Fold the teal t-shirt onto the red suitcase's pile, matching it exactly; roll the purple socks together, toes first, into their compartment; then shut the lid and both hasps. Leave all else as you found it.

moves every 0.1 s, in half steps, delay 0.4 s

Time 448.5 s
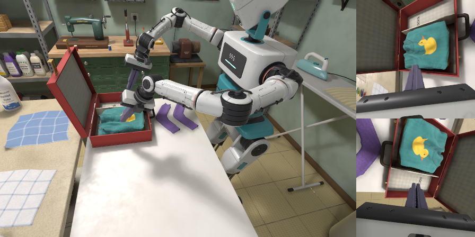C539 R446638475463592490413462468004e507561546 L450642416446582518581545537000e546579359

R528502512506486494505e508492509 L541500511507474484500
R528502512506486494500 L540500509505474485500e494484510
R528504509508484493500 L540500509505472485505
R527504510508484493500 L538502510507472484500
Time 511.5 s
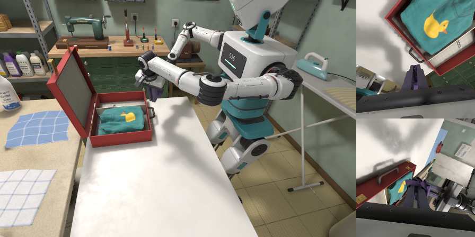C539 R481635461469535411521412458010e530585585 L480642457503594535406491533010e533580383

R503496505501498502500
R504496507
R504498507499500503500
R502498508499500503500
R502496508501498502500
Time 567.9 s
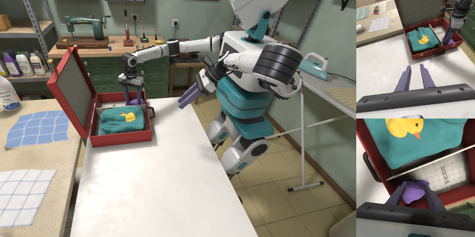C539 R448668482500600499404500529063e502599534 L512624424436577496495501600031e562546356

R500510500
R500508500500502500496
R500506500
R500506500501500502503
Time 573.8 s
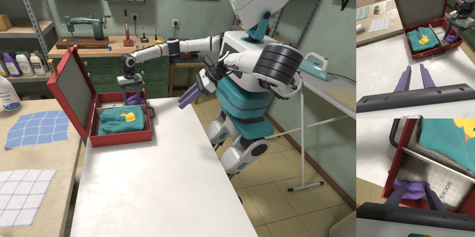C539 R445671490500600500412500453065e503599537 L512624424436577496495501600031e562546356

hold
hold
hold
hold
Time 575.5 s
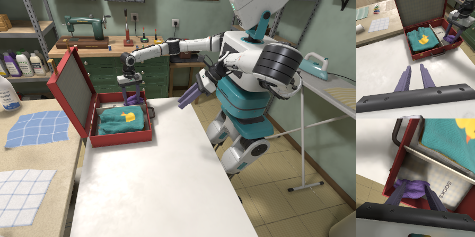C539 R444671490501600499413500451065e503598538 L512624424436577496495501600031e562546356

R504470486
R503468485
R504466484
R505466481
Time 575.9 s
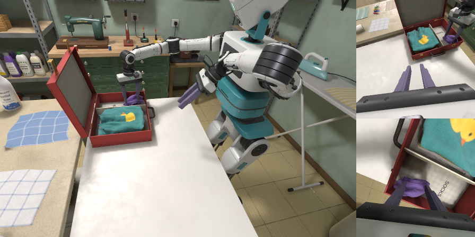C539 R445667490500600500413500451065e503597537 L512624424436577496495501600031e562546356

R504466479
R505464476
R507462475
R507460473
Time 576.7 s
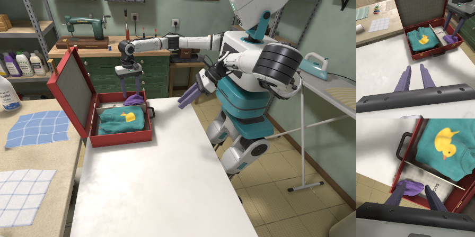C539 R447652481500600500413500451065e501591533 L512624424436577496495501600031e562546356

hold
R499500503500502500497
R494506513500510500497
R487512526502518499500
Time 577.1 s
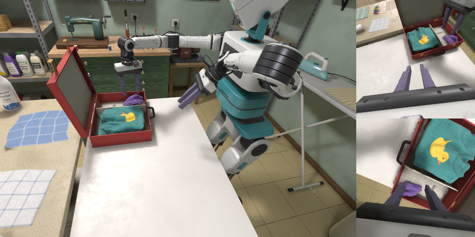C539 R447647478500600500413500451065e501588530 L512624424436577496495501600031e562546356

R486514531501524497500
R485516530501526497500
R487518526501524497500
R490518522502524499496
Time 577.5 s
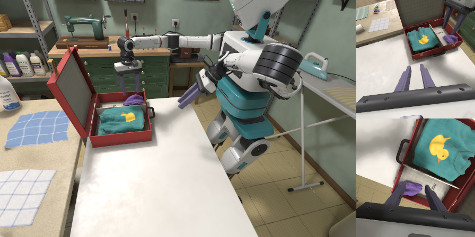C539 R446648480500600500411500455065e501588531 L512624424436577496495501600031e562546356

R490518519502524499500e498498501
R492520518501524497500
R494520513501524497500
R498522508501522497500
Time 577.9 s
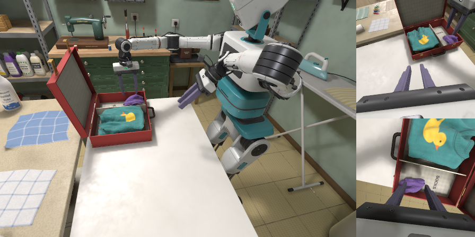C539 R443651486503600500404503473058e501590531 L512624424436577496495501600031e562546356

R499526505502514499500
R498530504
R499532503
R499532503
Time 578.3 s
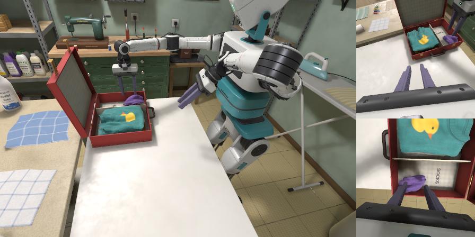C539 R442656489505600500401505491058e501591531 L512624424436577496495501600031e562546356

R499530503
R500528500
R500522500
R500518500
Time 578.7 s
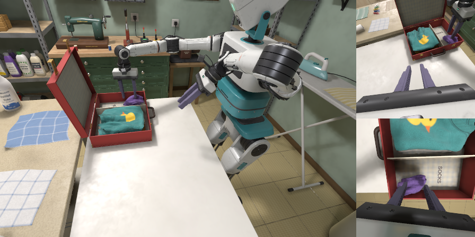C539 R442662490505600501400505495058e501594531 L512624424436577496495501600031e562546356

R500514500
R500514500
R500512500500500500497
R500510500
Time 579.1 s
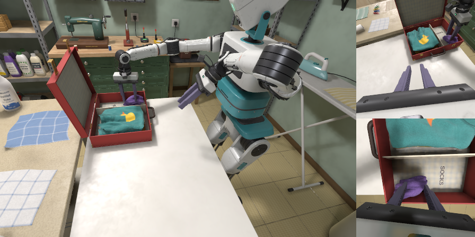C539 R442668490505600501400505495058e501596530 L512624424436577496495501600031e562546356

R500508500
R500506500500500500508
hold
hold
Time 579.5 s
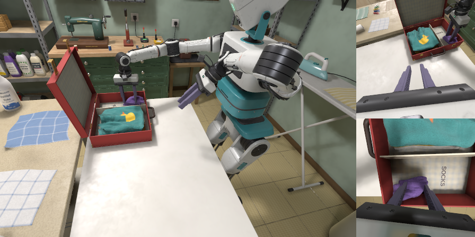C539 R442670490505600501400505495058e502598530 L512624424436577496495501600031e562546356

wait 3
R500502500500500500497
R500504500
hold
hold
R500502500500500500497
hold
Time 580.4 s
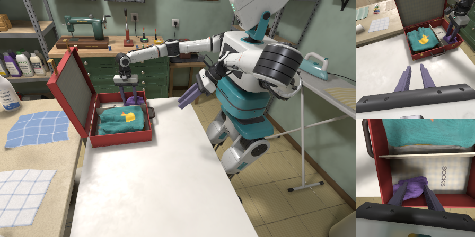C539 R442671490505600501400505495056e502598529 L512624424436577496495501600031e562546356

hold
hold
R499504498499500503497
hold
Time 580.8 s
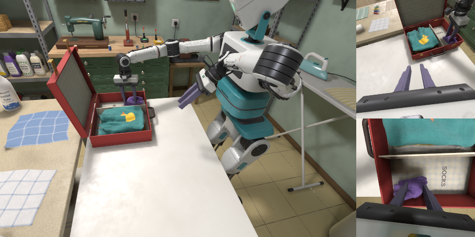C539 R442671490505600501400505495050e502598529 L512624424436577496495501600031e562546356

R498504501500500500497
hold
hold
hold
R500502500500500500497
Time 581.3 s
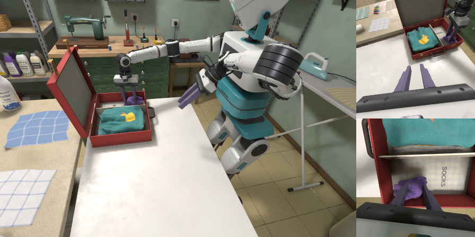C539 R442671490505600501400505495048e502598530 L512624424436577496495501600031e562546356

hold
R500502500500500500497
hold
hold
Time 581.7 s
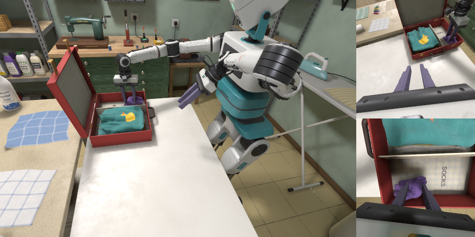C539 R442671490505600501400505495045e502598529 L512624424436577496495501600031e562546356

hold
R498504501501498502497
hold
R500502500500500500497
hold
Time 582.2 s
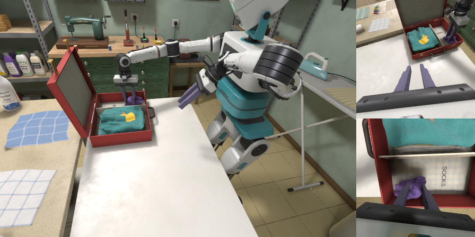C539 R442671490506600501400506495039e502598529 L512624424436577496495501600031e562546356

hold
hold
R500502500500500500497
hold
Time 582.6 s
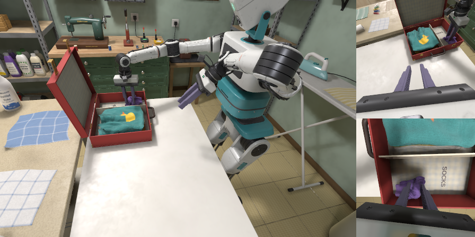C539 R442671490505600501400505495034e502598529 L512624424436577496495501600031e562546356

R499502498500500500497
hold
R500502500498500501497
hold
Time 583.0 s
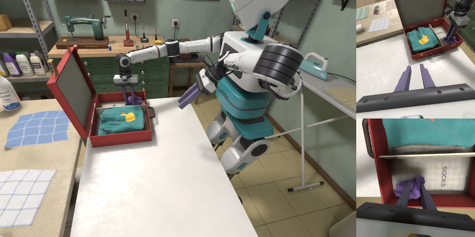C539 R442671490505600501400505495031e502598529 L512624424436577496495501600031e562546356

R500504500501500502497
hold
R500502500500500500497
hold
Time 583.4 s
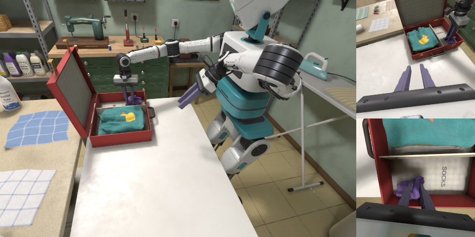C539 R442671490505600500400505495026e502598529 L512624424436577496495501600031e562546356

R498502501500500500497
R499502498
R499502498500500500497
hold
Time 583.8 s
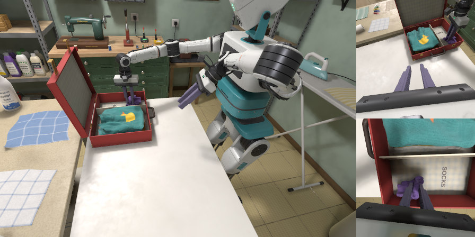C539 R442671490505600501400505495021e502598530 L512624424436577496495501600031e562546356

R500502500500500500497
hold
R500502500500500500497
hold
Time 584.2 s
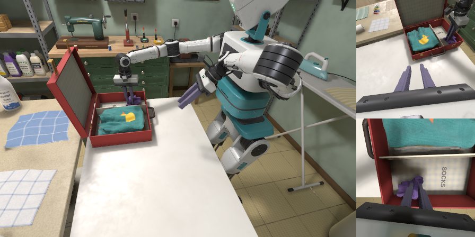C539 R442671490505600501400505495018e502598529 L512624424436577496495501600031e562546356

R498502501500500500497
hold
R500502500500500500497
hold
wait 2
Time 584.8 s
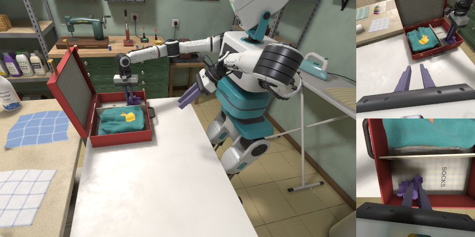C539 R442671490505600501400505495015e502598529 L512624424436577496495501600031e562546356

hold
R501490497499500503500 L500502493501500497497
R500478493 L504504486504500495500
R499472491499502503497 L506506483505500493500
R501470490499502503500 L506508483505500493500
R501470490499502503500 L505506485504498495500
R501472490499502503500 L505506485504498495497
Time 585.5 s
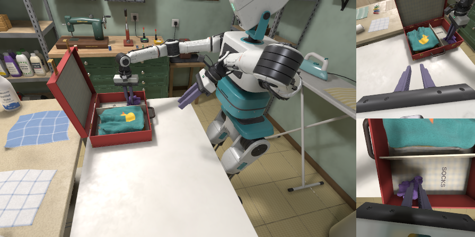C539 R442670489504600501400505495015e502598530 L512624423437577496495500600031e562546356

R502472492 L504506484503500494500e521506481
R502470492499502503500 L504506484505500493500e522506483
R501470490 L504506484505498493500
R503470489501502502500 L504506484505498493497
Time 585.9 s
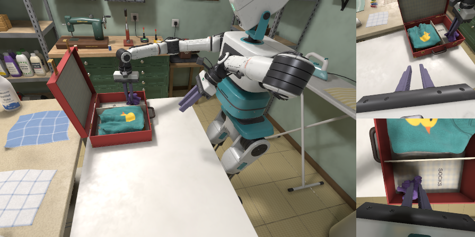C539 R442664487502600500400502496015e502596531 L514626420440580499494497600028e567549350

R506468490500506500500 L504506484503500494500
R509464492500510500500 L504506484503500494500
R515462494500512500500 L504506486503498494500
R519460494500512500500e502480515 L505506485505498493500
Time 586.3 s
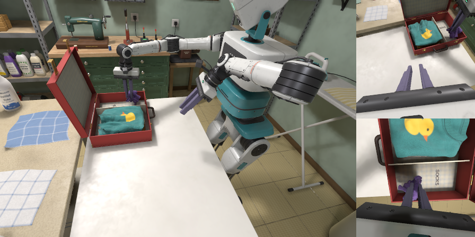C539 R442658485500600500400500498015e501593532 L515627416445583502493494600025e572551346

R523460496499512498500e500476516 L504506484505500493500
R528460496499512498500e504486519 L504506484503500494496
R529464495500512500500e503490517 L503504485503500494500
R532470496500512500500 L503504485504498495500
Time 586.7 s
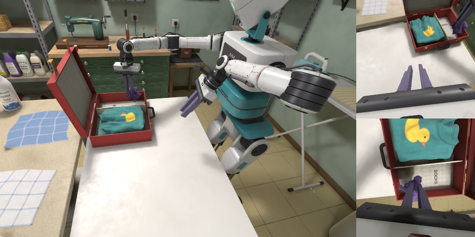C539 R445650483500600500400500504014e501590533 L516628413449586504492491599022e576554342

R534480495501512497500 L504508484503498494500
R533486493501514497500 L505506485503500494500
R532494491500516500500 L504504484505500493500
R534498492500516500500 L504504484505498493496
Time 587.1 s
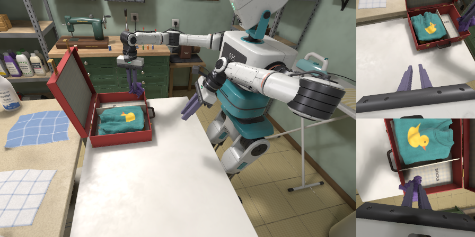C539 R450641482499600499401499513014e501586537 L516629409453588506492488599022e581556339

R534500492499518498500 L503506485503498494500
R536502491499520498497 L504506486503500494500
R538502490499520498500 L505506485505500493500
R540502489500518500500 L504506484503498494500
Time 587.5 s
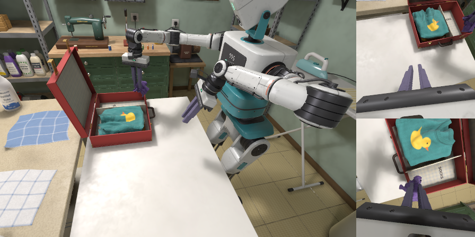C539 R457638481499600500403499524014e502586540 L517631406458590509490485598018e585560336

R541504488502518499500 L504506484503498494500
R544506489501518497500 L504506484503500494496
R546506488499518498500e502490512 L504504484505500493500
R546506488500520500500e502482512 L504504484505498493500e514502497
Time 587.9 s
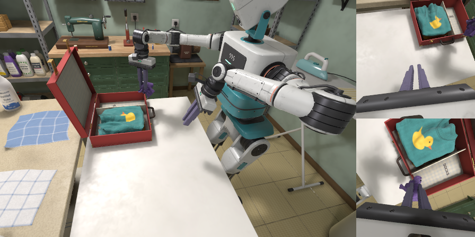C539 R465638479500600499407500537014e503588543 L518632403462592512489483598014e588562334

R548506487500520500500e502494508 L504504486503498494500
R549510486499518498500e501506502 L503504485504500495500
R551514485499518498500e501508502 L504506484503500494500
R554516485500520500500 L504506484503498494500
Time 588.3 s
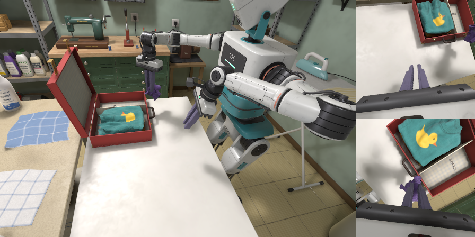C539 R475639476500600500413500549014e503588545 L519633399467593515487480597014e591565333

R554518485500520500497 L505506485505498493500
R556522484501518497500 L505506485505500493500
R557524483501518497500 L504504484503500494503
R556524484499518498500 L503504485503500494503
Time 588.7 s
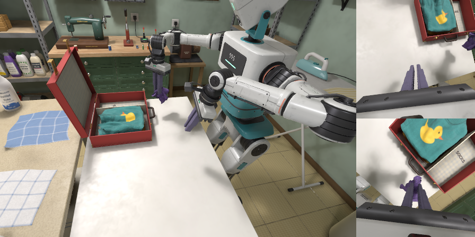C539 R486641473500600499421500562014e504588546 L520634396471594517486478596010e594565332

R534514492 L502502492502498496503
R511506496500504500500 L501502497500498500503
L500500500500500500497
R500500500
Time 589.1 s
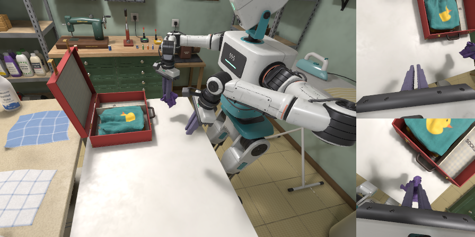C539 R498646470500600500431500572014e503591544 L521635392476595520484475596010e596567331

L500500500500500500497
hold
hold
hold
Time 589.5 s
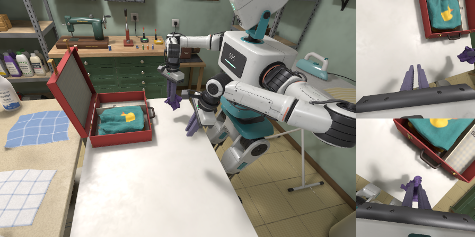C539 R503648469500600500435500576014e503592543 L522636391478595522483474595013e596568331

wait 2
L500500500500500500503
L500500500500500500503
L500500500500500500503
L500500500500500500503
L500500500500500500503
L500500500500500500497
hold
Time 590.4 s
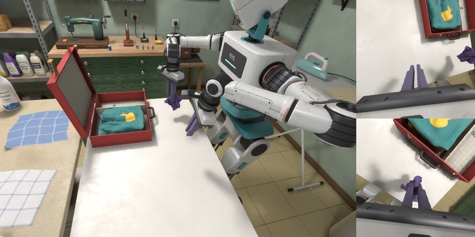C539 R503648469500600500434500576014e503592543 L522636391478595522483474595009e596568331

hold
hold
hold
hold
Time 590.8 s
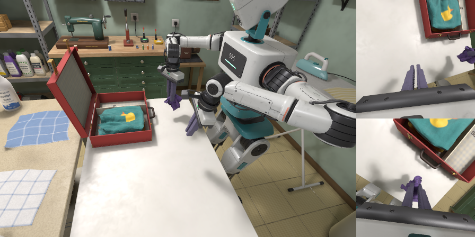C539 R503648469500600500434500576014e503592543 L522636391478595522483474595008e596568331

L500500500500500500503
L500500500500500500503
L500500500500500500503
L500500500500500500497
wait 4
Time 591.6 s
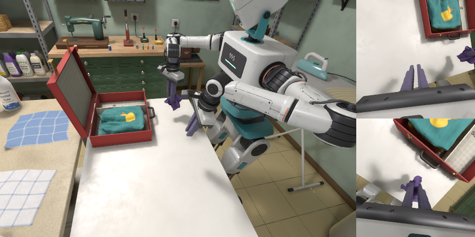C539 R503648469500600500434500576014e503592543 L522636391478595522483474595011e596568331

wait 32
R514510480
R529518463
R533522458
R528522465
R523522471
R518522476
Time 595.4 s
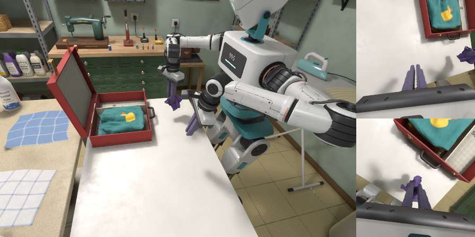C539 R504649467500600499434500575014e503593542 L522636391478595521483474595007e596568331

R513524483
R507524492
R502524499
R498524504
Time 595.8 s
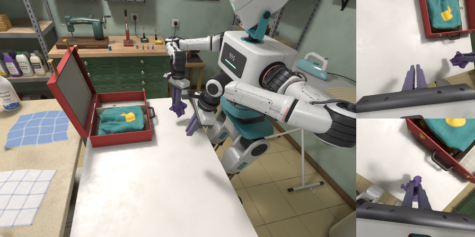C539 R510654459500600500434500576014e502596534 L522636391478595521483474595007e596568331

R492524509
R489524513
R487524514e503502517
R489522513
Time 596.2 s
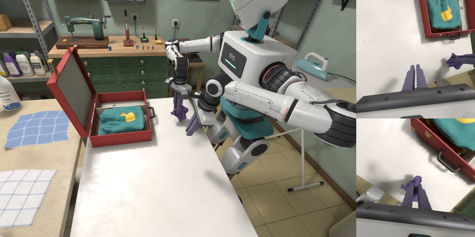C539 R512659457500600500434500576014e502599531 L522636391478595521483474595007e596568331

R489520513
R489520513
R488516511
R488516511
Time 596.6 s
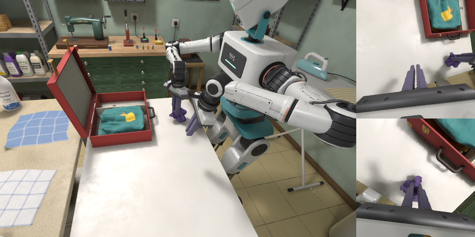C539 R510664460500600500434500576014e503601535 L522636391478595522483474595007e596568331

R489516513
R491514512
R488512511
R488510511500500500507
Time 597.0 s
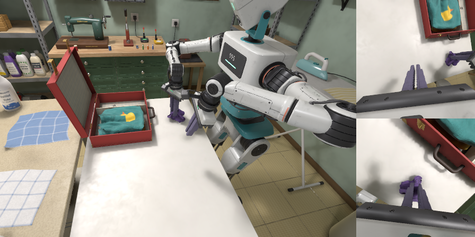C539 R508668462500600500434500575014e504602538 L522636391478595522483474595007e596568331

R493506508
hold
R500502500
hold
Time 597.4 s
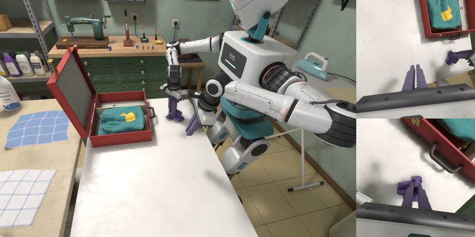C539 R505672465500600499434500575014e505603540 L522636391478595522483474595007e596568331

hold
hold
hold
hold
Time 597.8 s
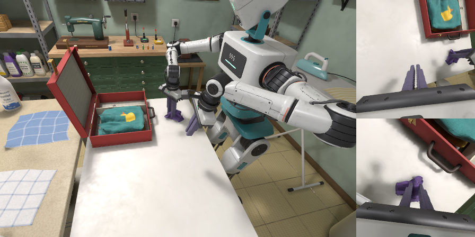C539 R504672466500600499434500576021e505603541 L522636391478595522483474595007e596568331

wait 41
R500500500500500500507
hold
hold
hold
hold
hold
R500500500500500500508
hold
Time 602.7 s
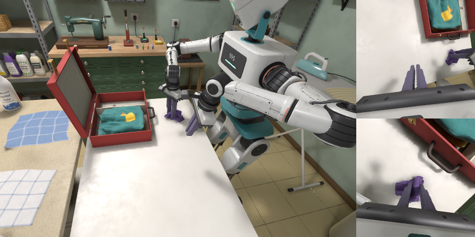C539 R504672466500600499434500575028e505603541 L522636391478595522483474595007e596568331

R500498500500500500507
hold
R500498500500500500508
R500496500
R500496500500500500503
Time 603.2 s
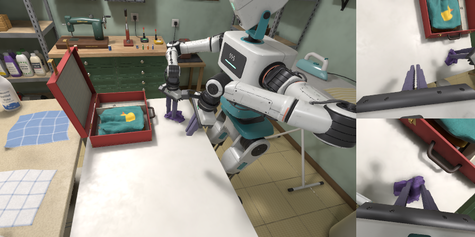C539 R504672466500600499434500575036e505603541 L522636391478595522483474595007e596568331

R500494500
R500490500500500500503
R500486500
R500484500500500500504
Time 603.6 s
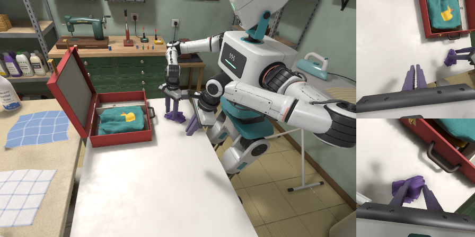C539 R504671466500600500434500575051e505603541 L522636391478595522483474595007e596568331

R500482500
R500482500500500500497
R501484497
R504484495
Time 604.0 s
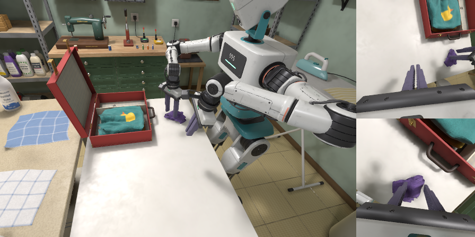C539 R504669466500600499434500575057e505602541 L522636391478595522483474595007e596568331

R508482491
R513480486500500500497
R518480483
R520482479500500500497
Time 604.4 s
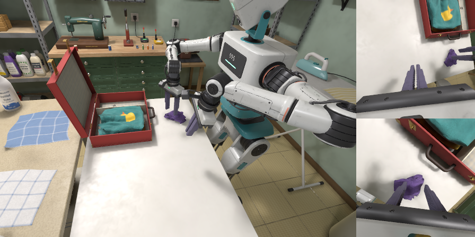C539 R505666466500600499434500575061e504600541 L522636391478595522483474595007e596568331

R523482475
R525480474500500500497
R527478471
R527480471500500500497
